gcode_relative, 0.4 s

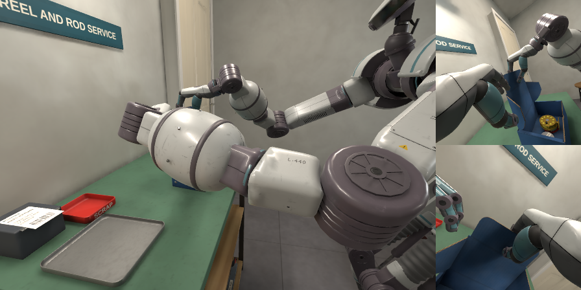R 870 0 1080, 42 -7 -90, 89 -14 43, 4, tips 21 42 153, 30 67 155, 6 67 155. L 842 176 1051, 5 -70 -71, -38 64 -66, 70, tips 21 -13 153, 30 -103 154, 6 -103 154. Base. Camera 518 856 1211, 23 -94 -27, -97 -23 -1

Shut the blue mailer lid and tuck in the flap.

T1 G91 G1 X-6.1 Y1.0 Z-2.4 A-2.1 B-10.7 C0.1 S0.0
T1 M100 (thumb) 2.0 21.9 -6.9
T1 M100 (index) -1.0 -11.6 -5.2
T1 M100 (middle) 1.0 -5.6 -3.2
T2 G91 G1 X0.0 Y0.0 Z0.0 A0.0 B0.0 C0.0 S70.1
